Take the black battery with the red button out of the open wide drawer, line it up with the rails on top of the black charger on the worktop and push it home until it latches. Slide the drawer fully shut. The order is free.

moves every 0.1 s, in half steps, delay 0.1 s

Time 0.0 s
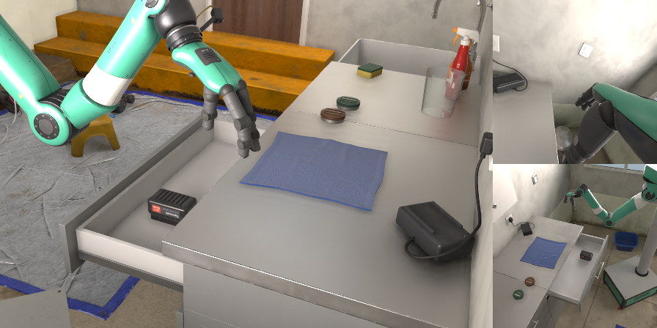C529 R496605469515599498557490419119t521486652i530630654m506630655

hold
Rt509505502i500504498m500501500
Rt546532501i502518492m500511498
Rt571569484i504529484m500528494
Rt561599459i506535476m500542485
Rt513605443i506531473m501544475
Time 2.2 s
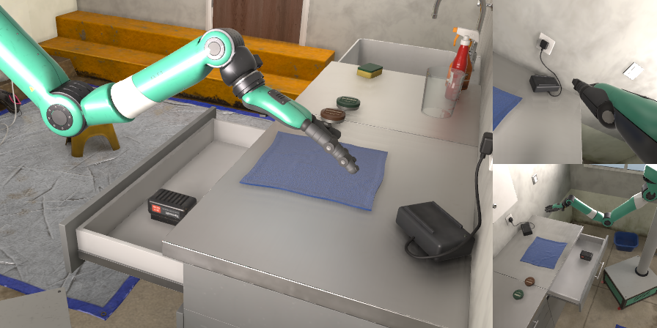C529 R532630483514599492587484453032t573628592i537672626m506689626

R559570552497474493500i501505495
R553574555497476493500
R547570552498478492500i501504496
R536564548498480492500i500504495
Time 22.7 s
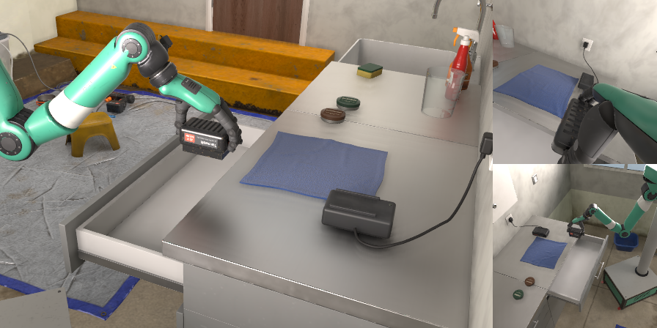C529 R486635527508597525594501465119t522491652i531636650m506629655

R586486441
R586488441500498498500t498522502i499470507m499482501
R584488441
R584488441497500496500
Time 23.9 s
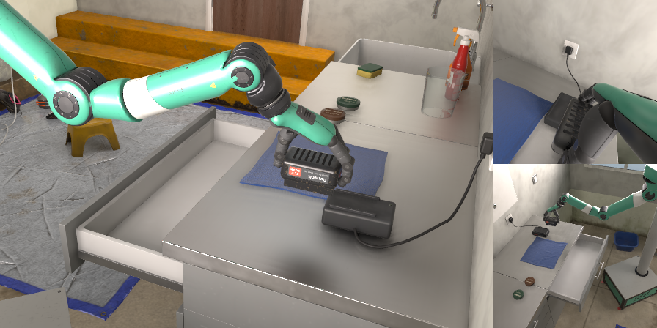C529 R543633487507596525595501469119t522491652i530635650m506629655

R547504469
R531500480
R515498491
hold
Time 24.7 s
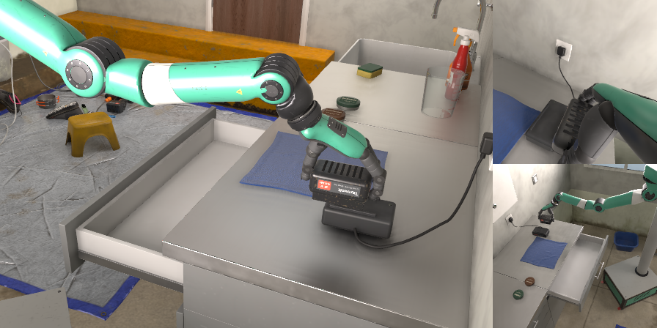C529 R552634481508597525595500469119t522491652i531635650m506629655

R516504521493502497500
R526510538489502496500
R534514550487500496500
R537516554485502495500i499467507
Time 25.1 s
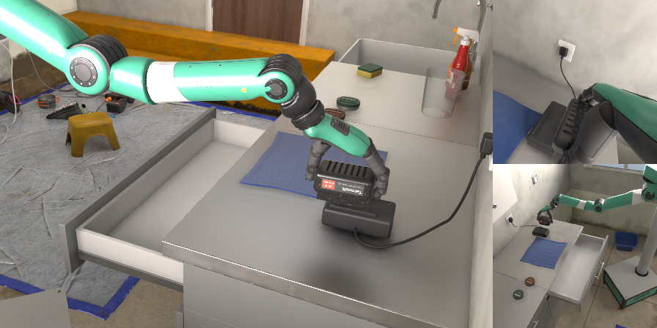C529 R557636487510598519595497469119t522491652i531635650m506629655

R534518550487502494500
R524522540491502496500
R515518524493500497500
R509518513496500499500
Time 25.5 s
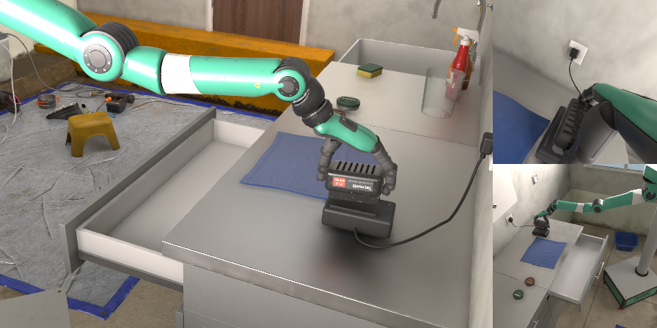C529 R563642496512599510594491468119t522491652i531635650m506629655

R506516509
R503508507
R503500507502500498500
R503496507
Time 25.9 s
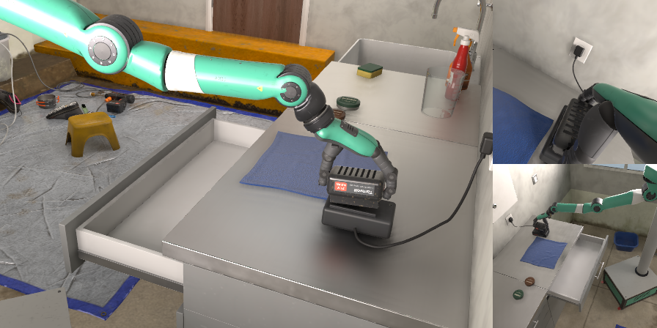C529 R564645498513599510594491468119t522491652i531635650m506629655

R502498508502500500500
R501500506t499520502i498466507
R500504502
R500506500
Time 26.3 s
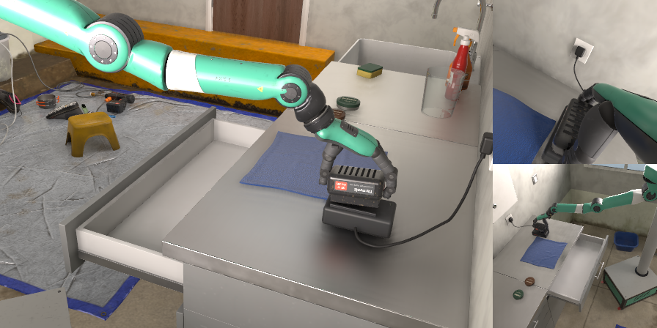C529 R565646499513599511594491468119t522491652i530635650m506628655

R498506500
R494508501502500502500
R491510504503500506500
R489510504502500508500
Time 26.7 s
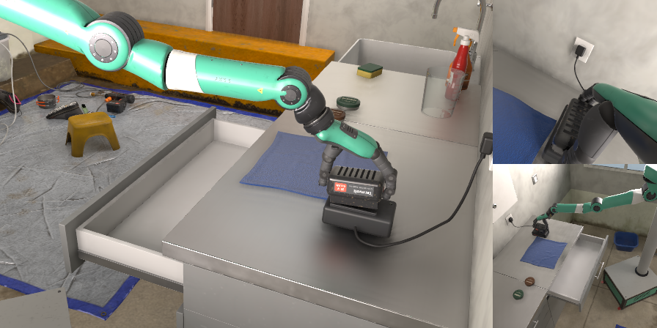C529 R564646499512598513594493468119t523491652i530635650m506628655

R489510504502498508500
R489510504501498506500t498521502i500465507
R490510502501500506500
R492510502505500503500
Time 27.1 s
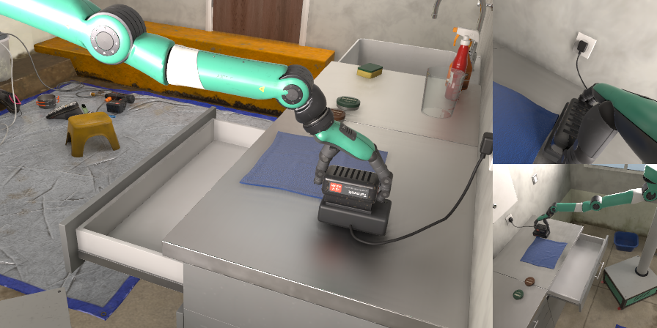C529 R562647500507599515595499468119t524491652i529635650m507628655

R493510497508500500500
R491512496510500500500
R489514496510500500500
R489518498509500502500
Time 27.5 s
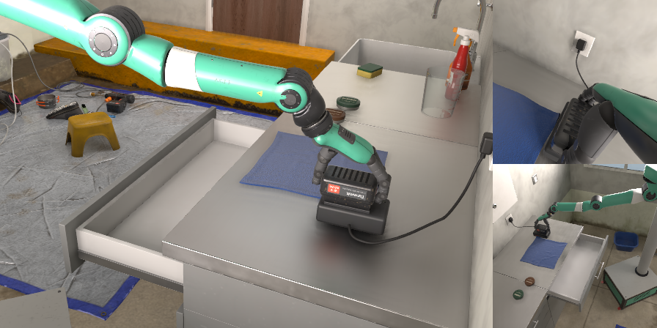C529 R561648500508597522595500468119t524491652i531635650m507628655

R489522498507500503500
R487524498
Rt498529502i498475506m500486500
hold
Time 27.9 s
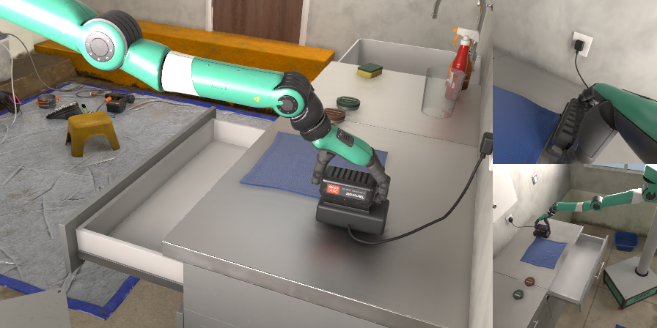C529 R561648500509596525595500468119t524491652i532635650m506628655

hold
R494512501
R498504500
R500498500502500500500
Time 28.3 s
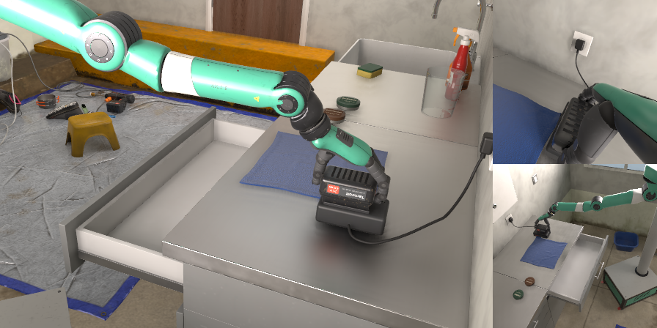C529 R561648500508597525595500468119t524494653i531637649m507630654

R500492500
R500490500502500498500
R504492499
R506494497
